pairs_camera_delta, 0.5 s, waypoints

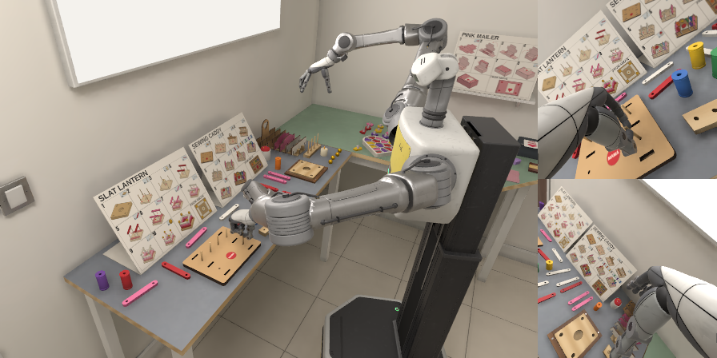R 210 -399 1614, -2 85 52, -99 -9 12, 104, tips 9 -10 133, 25 112 135, 7 113 135, -11 113 131. L -96 207 1308, -9 83 55, 86 35 -38, 0, tips 18 -42 122, 20 -59 124, 7 -47 69, -12 -43 65. Base. Camera 1720, 2 -85 -52

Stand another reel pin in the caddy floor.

R: position x=+0 y=+0 z=+0 rotation rx=+0.1 ry=+0.0 rz=+0.0 | L: position x=+0 y=+3 z=+2 rotation rx=+0.1 ry=-0.1 rz=+0.1 thumb thumb_x=+1 thumb_y=-7 thumb_z=-3 index index_x=+1 index_y=+7 index_z=-4 middle middle_x=+0 middle_y=+0 middle_z=+0 ring ring_x=+0 ring_y=+0 ring_z=+0 | base forward=+0 left=+0 turn_left=+0.0
